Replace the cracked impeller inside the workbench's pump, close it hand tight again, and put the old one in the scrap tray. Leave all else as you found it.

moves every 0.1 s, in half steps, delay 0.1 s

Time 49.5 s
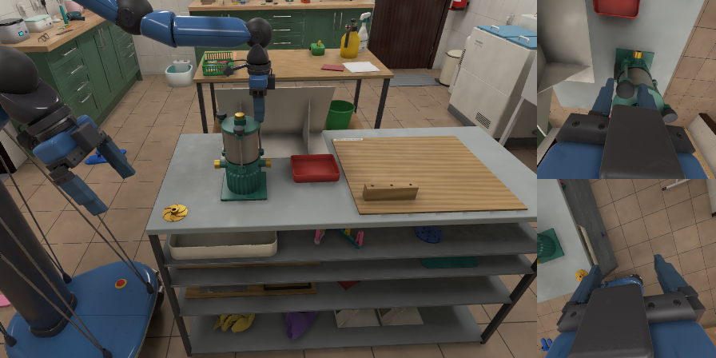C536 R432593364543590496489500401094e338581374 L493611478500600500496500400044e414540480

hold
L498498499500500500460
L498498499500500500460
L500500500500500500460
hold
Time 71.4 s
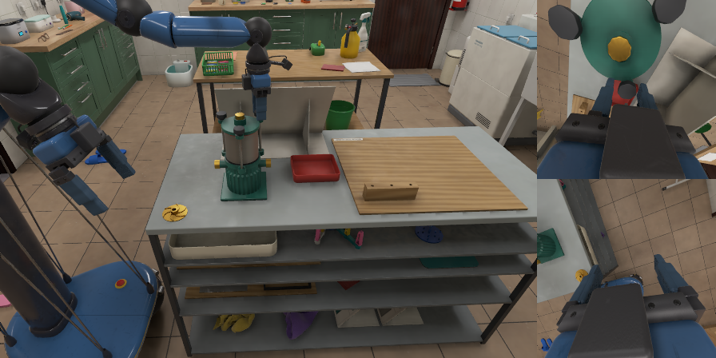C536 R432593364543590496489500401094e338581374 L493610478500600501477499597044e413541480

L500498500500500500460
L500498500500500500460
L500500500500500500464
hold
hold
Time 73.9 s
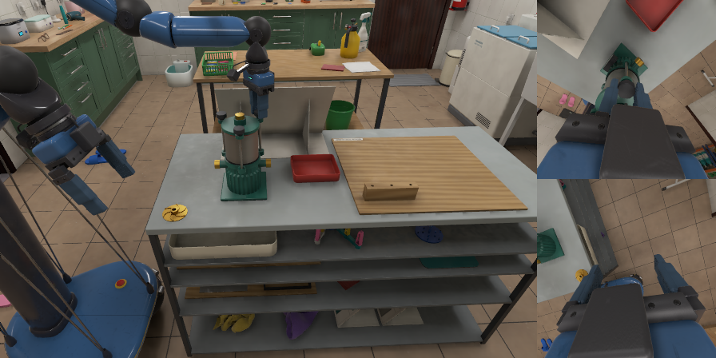C536 R432593364543590496489500401094e338581374 L492610478500600500563499422031e413541480

L501500498499390502500
L501500498500390500500
L501500498500390500500
L501500498499390502500
L501500498499392502500
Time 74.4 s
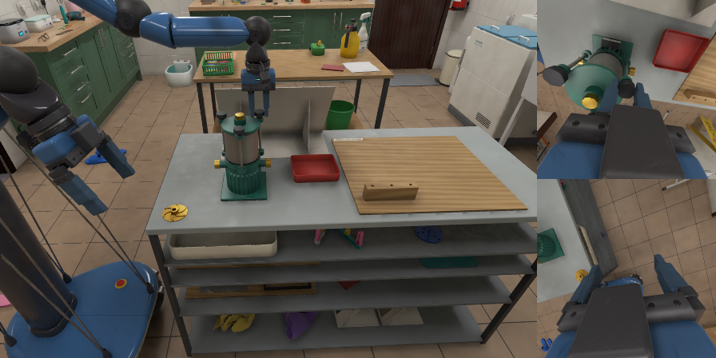C536 R432593364543590496489500401094e338581374 L492610478501600500599499516031e413542480

L501500498499392502500
L501500498499392502500
L501500498499402502500
L501500498499420502500
L501500498499454502500
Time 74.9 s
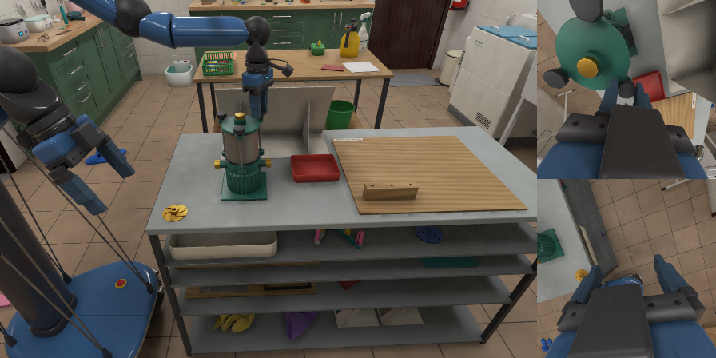C536 R432593364543590496489500401094e338581374 L493610478501600500542499591031e413542480

L501500498500484500500
hold
hold
L501500498500502500514
L501500498500502500513
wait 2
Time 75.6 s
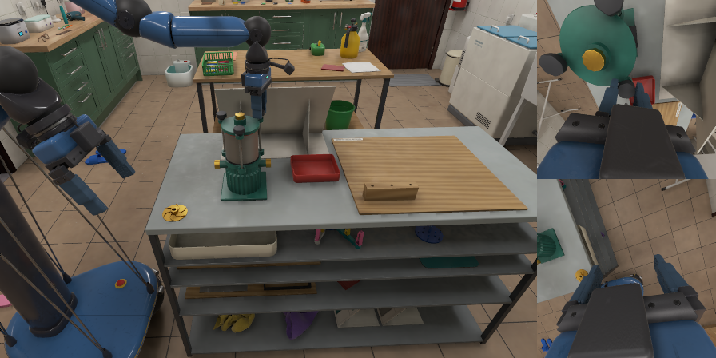C536 R432593364543590496489500401094e338581374 L493610478501600500530499596031e413542480

hold
hold
L500498500500508500500
L497498501500546500500
L497500501500588500500
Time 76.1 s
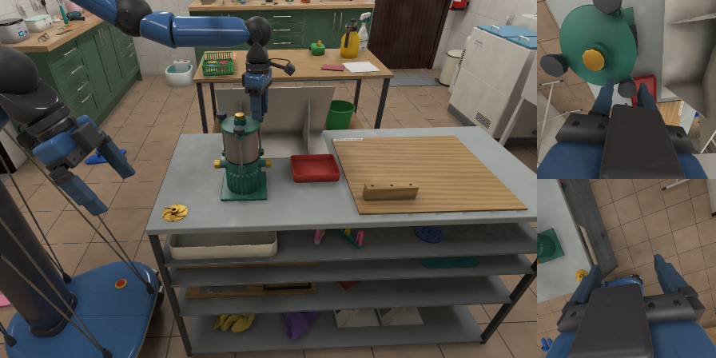C536 R432593364543590496489500401094e338581374 L493610477501600500537499593044e413541480

L500500500500606500500
L500498500500608500500
L500498500499608502500
L500500500499610502500
L500500500498610499500
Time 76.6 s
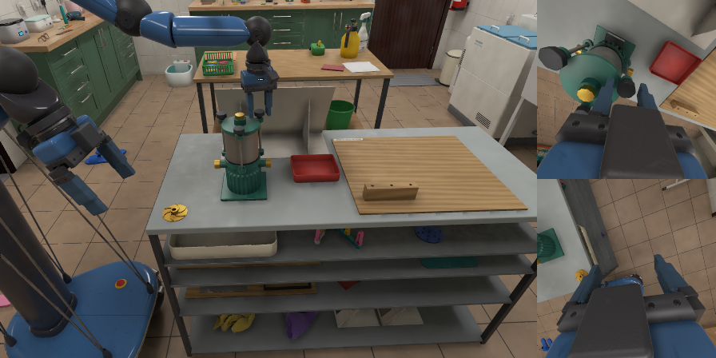C536 R432593364543590496489500401094e338581374 L493610478500600500598500519044e413541480

L497500501498608499500
L497500501500608500500
L500500500500610500500
L500500500500610500500
L500498500500608500500
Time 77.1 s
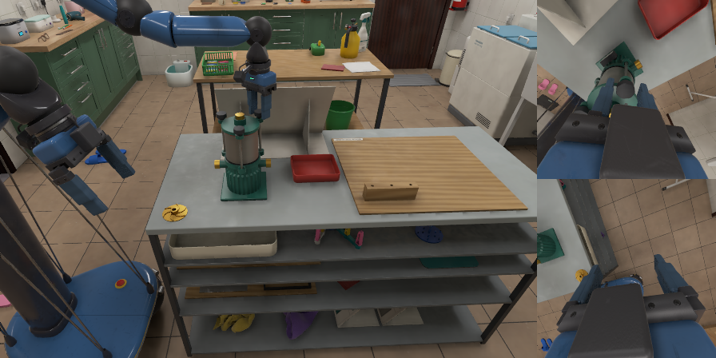C536 R432593364543590496489500401094e338581374 L493610478500600499565500424044e413541480

L500498500500608500500
L500500500500610500500
L498500499500610500500
L498498499500608500500
L500500500500608500500
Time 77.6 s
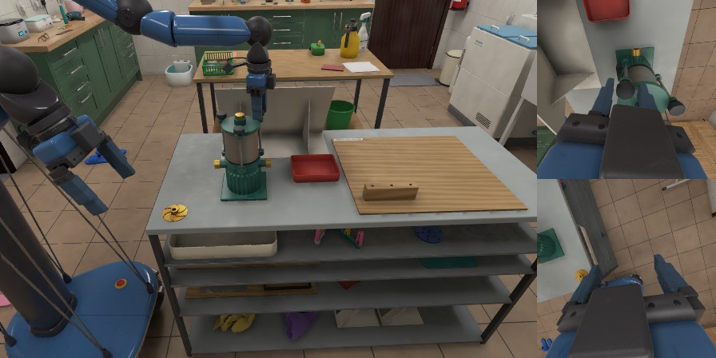C536 R432593364543590496489500401094e338581374 L493610478499600500467500406044e414540480

L500500500500608500500
L500498500500608500500
L499500502500610500500
L499500502498610499500
L500500500498608499500
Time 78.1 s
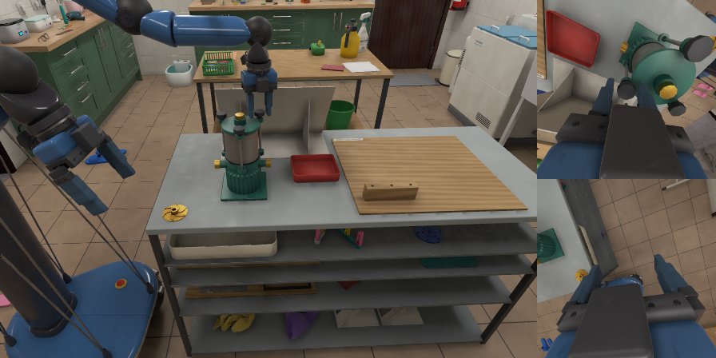C536 R432593364543590496489500401094e338581374 L493610478500600500402500481044e414540480

L500498500500608500500
L498498499500610500500
L498500499500610500500
L500500500500604500500
L500500500500584500500
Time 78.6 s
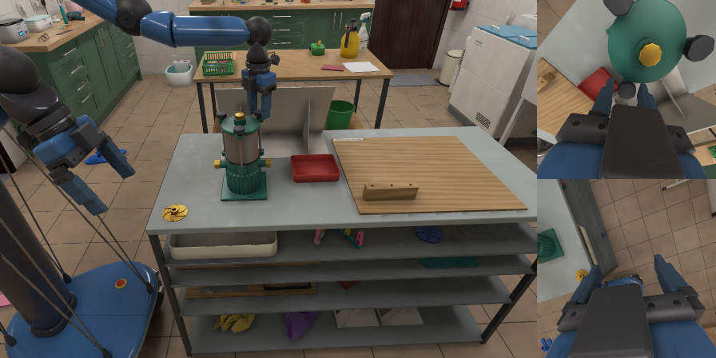C536 R432593364543590496489500401094e338581374 L493610478500600500434499575044e413541480

L500500500498560499500
L500500500498532499500
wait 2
L500498500500500500460
L500498500500500500460
L500500500500500500460
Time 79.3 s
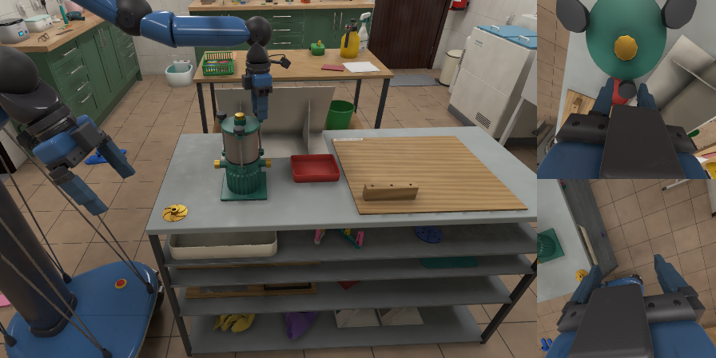C536 R432593364543590496489500401094e338581374 L493610478500600500466500594044e413541480

hold
L499500497500500500469
hold
L499500497500492500500
L499500497500454500500
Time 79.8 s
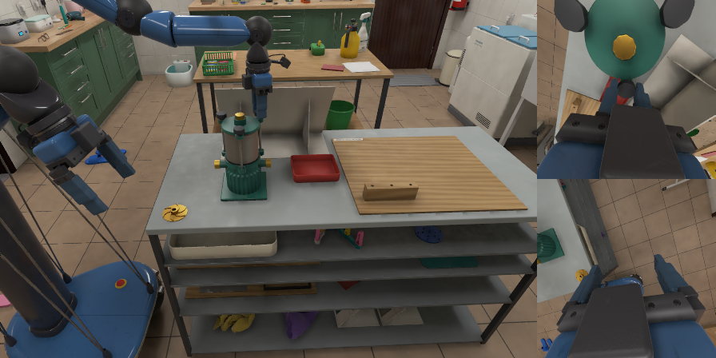C536 R432593364543590496489500401094e338581374 L493610478500600500466500594031e413541480

L499500497500412500500
L499500497500394500500
L499500497500390500500
L499500497500390500500
L500500496500390500500
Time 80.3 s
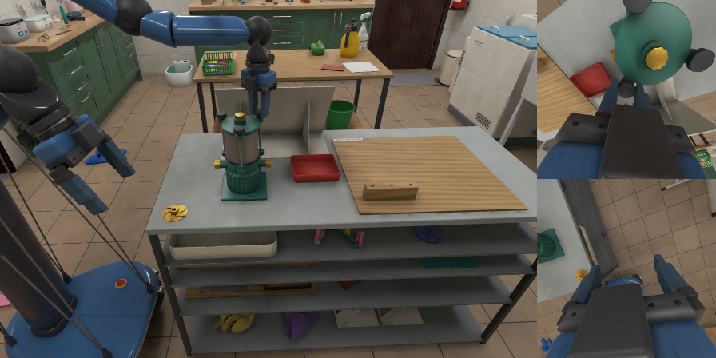C536 R432593364543590496489500401094e338581374 L493610478500600500411500545031e413541480

L500500496502390501500
L500500496502390501500
L500500496500390500500
L502500497500390500500
L502500497500388500500
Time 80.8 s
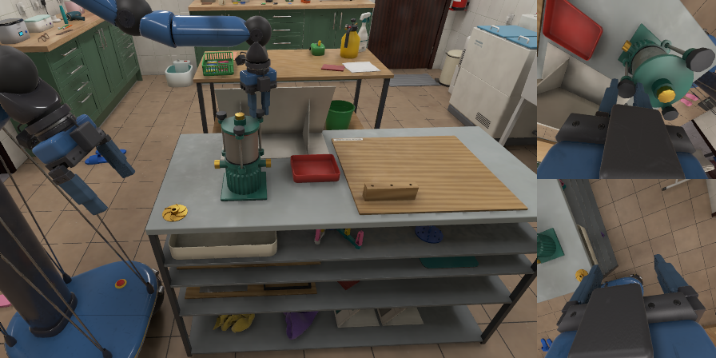C536 R432593364543590495489500401094e338581374 L492610478500600500416500446031e413541480

L502500497500388500500
L502500497500390500500
L502500497500390500500
L502500497500390500500
L504500498500390500500
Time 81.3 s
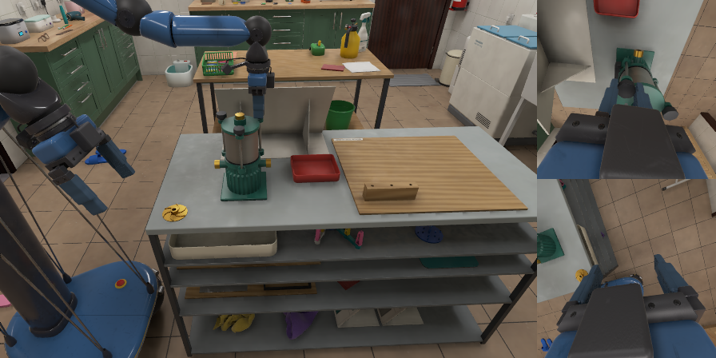C536 R432593364543590496489500401094e338581374 L492610478500600500505500400031e413541480

L504500498500390500500
L504500498500390500500
L503500499500390500500
L503500499500390500500
L503500499500388500500
